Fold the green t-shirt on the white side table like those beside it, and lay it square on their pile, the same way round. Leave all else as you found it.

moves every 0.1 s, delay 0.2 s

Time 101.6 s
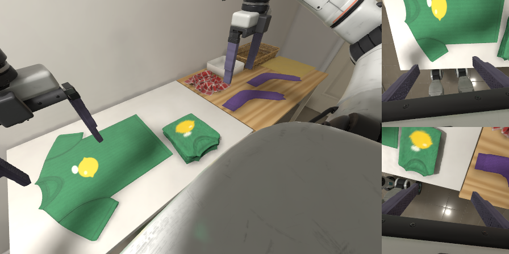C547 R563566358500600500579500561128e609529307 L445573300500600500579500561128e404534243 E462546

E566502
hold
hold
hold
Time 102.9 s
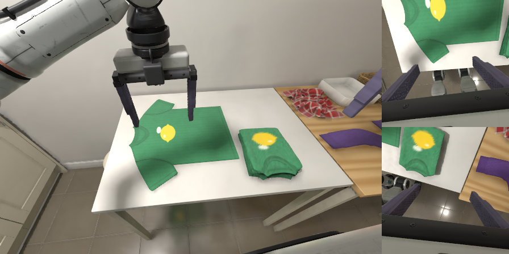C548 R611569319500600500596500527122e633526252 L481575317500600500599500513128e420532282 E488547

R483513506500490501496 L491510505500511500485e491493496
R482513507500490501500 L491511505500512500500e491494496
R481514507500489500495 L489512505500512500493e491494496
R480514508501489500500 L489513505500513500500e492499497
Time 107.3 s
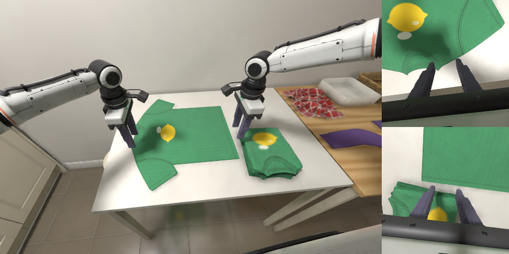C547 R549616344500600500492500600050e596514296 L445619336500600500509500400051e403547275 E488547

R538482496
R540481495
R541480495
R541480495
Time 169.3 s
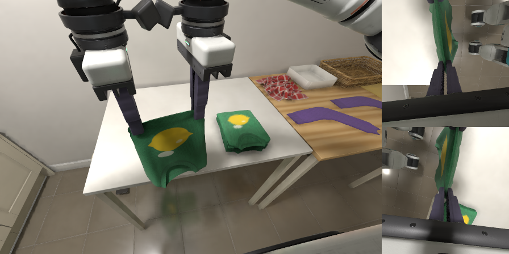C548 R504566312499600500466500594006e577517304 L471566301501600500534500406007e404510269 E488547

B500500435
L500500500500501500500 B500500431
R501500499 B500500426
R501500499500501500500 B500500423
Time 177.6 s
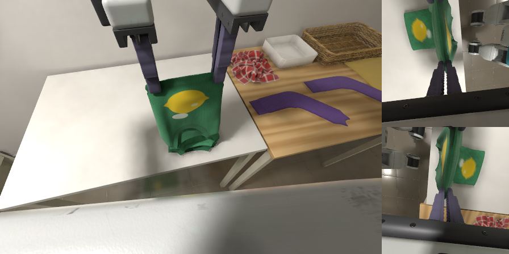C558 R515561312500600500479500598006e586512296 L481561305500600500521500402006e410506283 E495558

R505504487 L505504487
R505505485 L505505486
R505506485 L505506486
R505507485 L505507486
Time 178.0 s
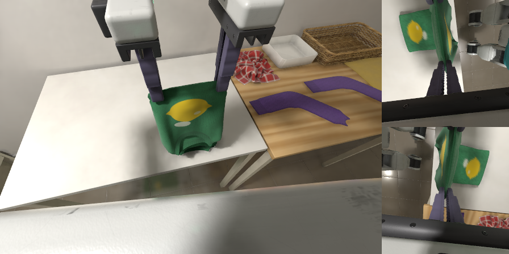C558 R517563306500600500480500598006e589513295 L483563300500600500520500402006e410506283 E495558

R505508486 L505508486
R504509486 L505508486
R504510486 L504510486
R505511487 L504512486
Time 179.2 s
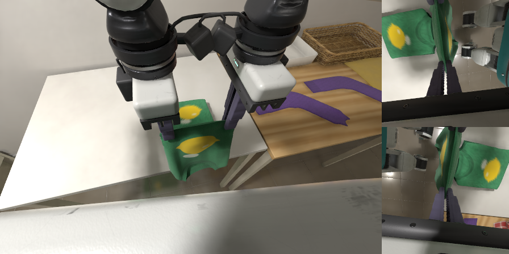C558 R521577292500600500480500598006e596519294 L487577285500600500520500402006e412509285 E495558

L500506500
hold
R500500500
hold
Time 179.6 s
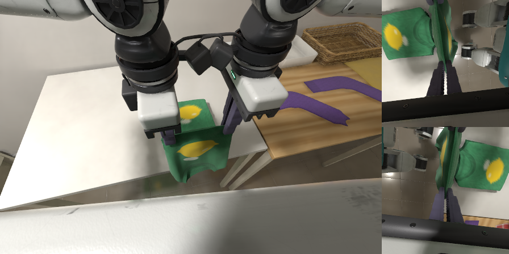C558 R521581292500600500480500598006e596520294 L488581285500600500520500402006e412511286 E495558

hold
hold
hold
hold
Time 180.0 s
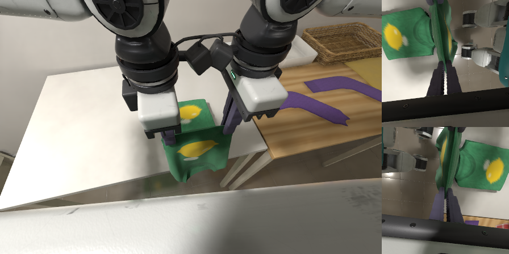C558 R521581292500600500480500598006e596520294 L488581285500600500520500402006e412511286 E495558

hold
hold
hold
hold
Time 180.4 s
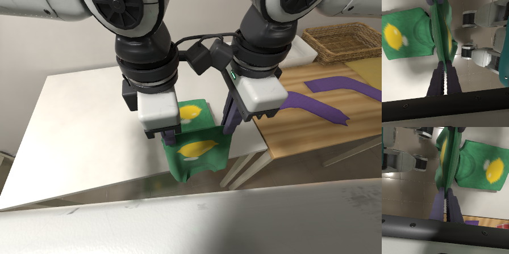C558 R521581292500600500480500598006e596520294 L488581285500600500520500402006e412511286 E495558

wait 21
B501500500
B510500500
B525500500
B539500500
B545500500
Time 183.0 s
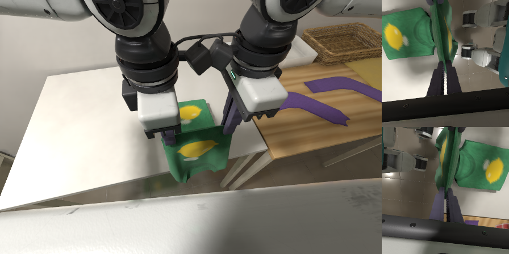C558 R521581292500600501480499598006e596520297 L488580285500600500520500402006e412511289 E495558

B541500500
B527500500
hold
hold
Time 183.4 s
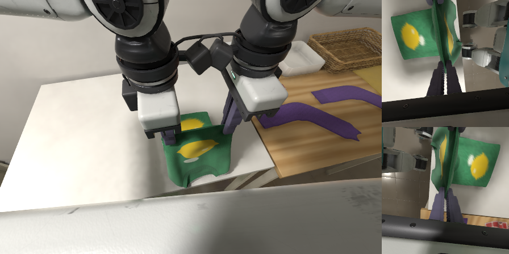C559 R521581292500600500480500598006e596520294 L488581285500600499520499402006e412511286 E495558

hold
hold
hold
hold
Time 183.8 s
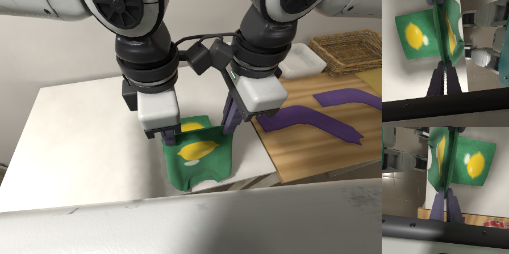C558 R521581292500600500480500598006e596520294 L488581285500600500520500402006e412511286 E495558

hold
hold
hold
R500501504499500500500 L499502504499500500500
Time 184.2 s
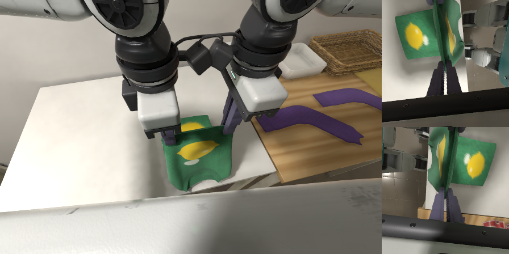C558 R521581292500600500480500598006e596520294 L488581285500600500520500402006e412511286 E495558

R499503507498500500500 L498503507498500500500
R499505510497500499500 L498505510497500499500
R498506511497500499500 L498505510497500499500
R498506511497500499500 L497506511497500499500
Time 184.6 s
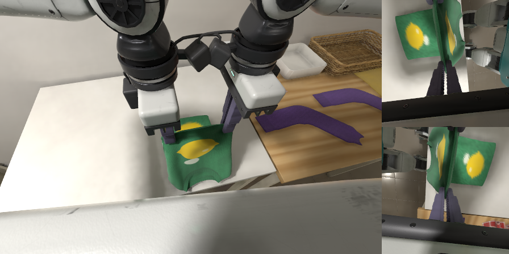C558 R521582294500600498480502598006e595522294 L487582287501600498520498402006e411513286 E495558

R498506512497499499500 L497507512497500499500
R497507513497499499500 L497508513497500499500
R496509513497500500500 L497508514496500500500
R497510514496500500500 L497509514495500500500
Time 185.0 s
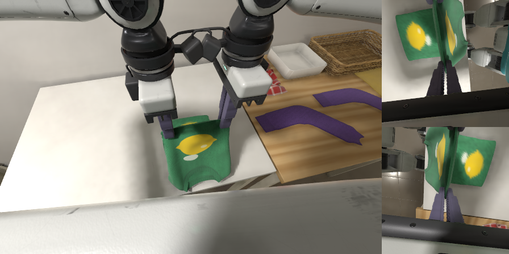C558 R520584299502600493480508598006e593524296 L486584292502600493520492402006e410517287 E495558

R497510514495500499500 L497510513496500499500
R497511514495500499500 L497512514496500499500
R497512514496500499500 L496512515496500499500
R497513514496499499500 L497513514495500499500
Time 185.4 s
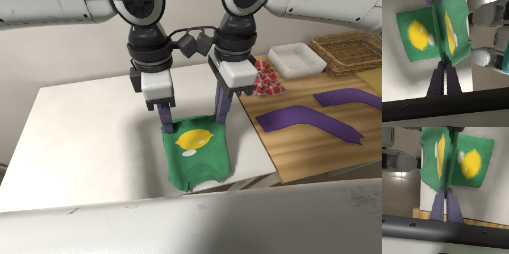C558 R518589305503599485481515597006e589527298 L485589298503599486520486403006e410522288 E495558

R497513513495499499500 L497513513495500499500
R497513513495500499500 L497514513495500499500
R497514513496500499500 L497515513496500499500
R497515513496500499500 L497515513496500499500
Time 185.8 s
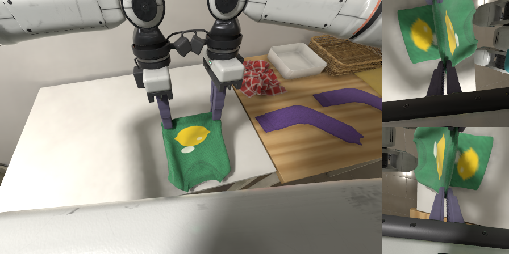C558 R517594311504597478481522596006e584531300 L483594304505597478519477405006e412527289 E495558

R497515512495500499500 L497515512496500499500e506509503
R498515512495500499500 L498515512495500499500e506508502
R498516511496500499500e487505503 L498515511496500499500
R498516510496500499500e486505503 L498515510496500499500
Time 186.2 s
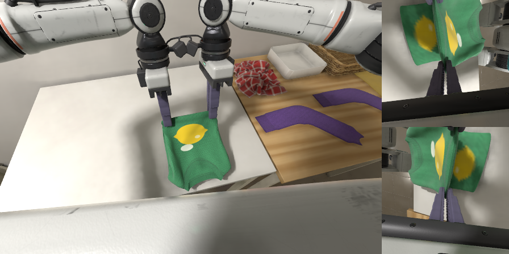C558 R516601316506595471481530594006e578536302 L482601310506595471519470406006e415532291 E495558

R497514510496500499500 L498515510496499499500
R498514509497500499500 L498515509496500499500
R499514508497500499500 L498514508497500499500
R498514507497500500500 L498513507497500500500
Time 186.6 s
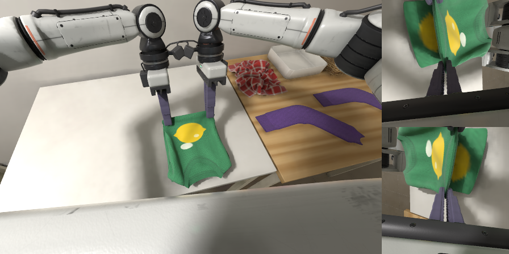C558 R515607321507593464482536591006e572538303 L481607314508593464518463409006e419536292 E495558

R498513508497500500500 L498513507497500500500
R499512507497499499500 L499512507498500499500
R499510506498499499500 L499511505498500499500
R499509505498500499500 L499510505498500500500
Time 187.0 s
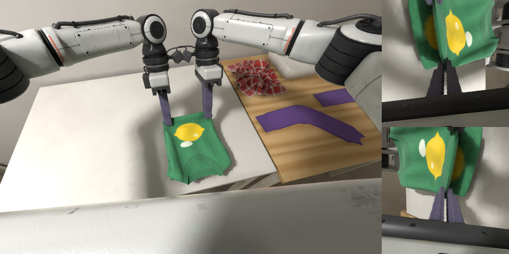C558 R514613324508591460482541590006e566542304 L481613317508591459518459411006e422540293 E495558

R499508504 L499508504
R499505502499500500500 L499505502
L499501501500500500500
R500500500 L500500501
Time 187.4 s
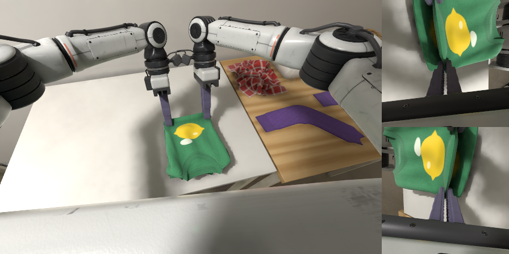C558 R514616326509590457482543588006e562544304 L480617319509590457518456412006e425543293 E495558

hold
L500500500
hold
R500501501499500500500 L500500502
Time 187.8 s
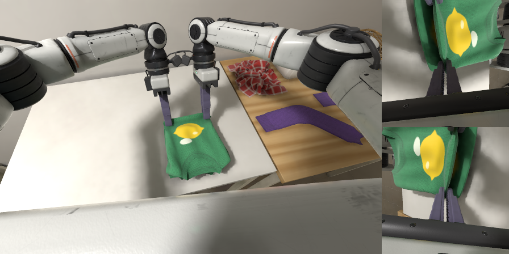C558 R514617326509590457482543588006e562544304 L480617319509590457517456412006e425543293 E495558

R500501503 L500501503499500500500
R500502504499500500500 L499502504
R499502504499500500500 L499502504499500500500
R499502504 L499502505499500500500
R500502505499500499500 L500503506
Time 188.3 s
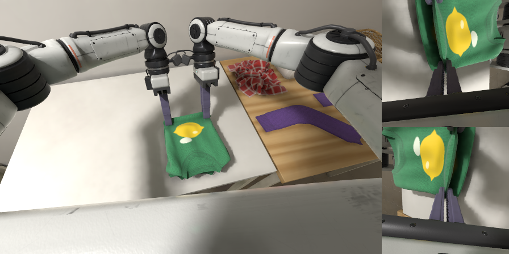C558 R514617328508590456482545588006e559545304 L480617321509589456517455412007e427544293 E495558

R500503506 L500503505499500499500
R499503505499500500500 L499502505
R499502505499500500500 L499502505499500500500
R500502504 L500502504
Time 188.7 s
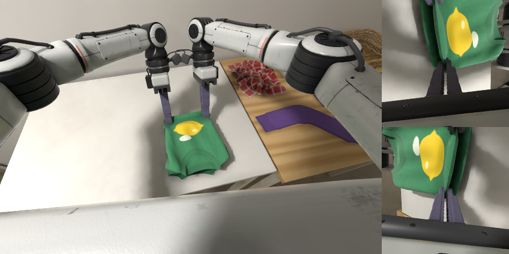C558 R514618330509589455483546587006e555546304 L480618323510588454517453413007e430545294 E495558

hold
hold
hold
hold
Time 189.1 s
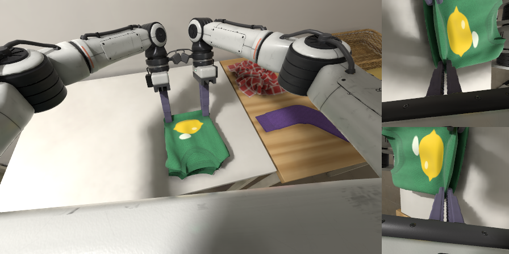C558 R513619331509588454483547587006e553546303 L480619324510588454517453414007e433545294 E495558

R500498502500500500526 L499499502500500500525
R500497503 L499497503
R499498503
L500499501
R500499501 L500499501
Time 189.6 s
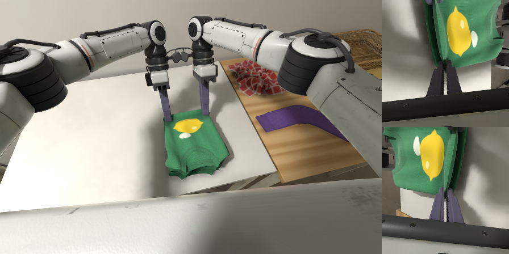C558 R513618332509588454483547587023e552546303 L479618325510588454517453414015e433545294 E495558

R500498501 L500499502
R499497504501500500500 L500498504502500500500
R498496506503500500500 L499496506503500501500
R498495507504500501500 L498494507503500501500
